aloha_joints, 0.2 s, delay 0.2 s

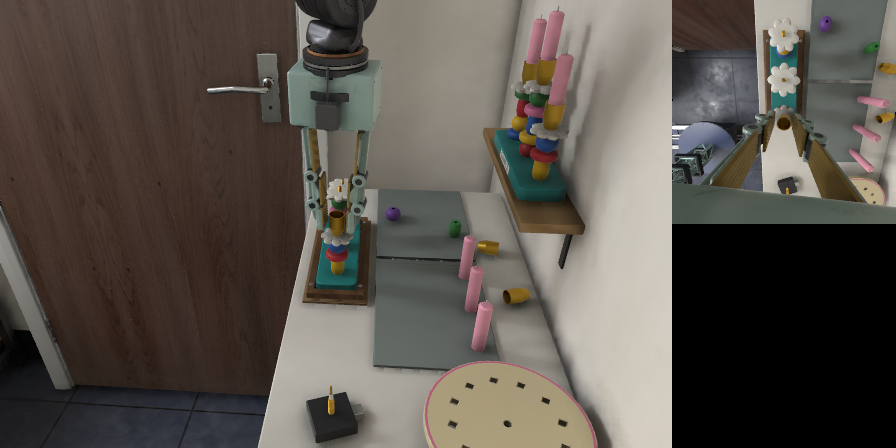R joints -37 43 102 0 34 135, 651 474 146, 0 0 -100, 99 -13 0, 36. Torso joints 158. Base. Camera 711 -254 599, -7 84 -54, 100 8 -1
[-0.653, 0.758, 1.785, -0.001, 0.599, 2.358, 0.21, 0.158, 0.000, 0.000, 0.000]

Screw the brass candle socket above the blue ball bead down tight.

[-0.653, 0.758, 1.786, -0.002, 0.597, 1.699, 0.21, 0.158, 0.000, 0.000, 0.000]
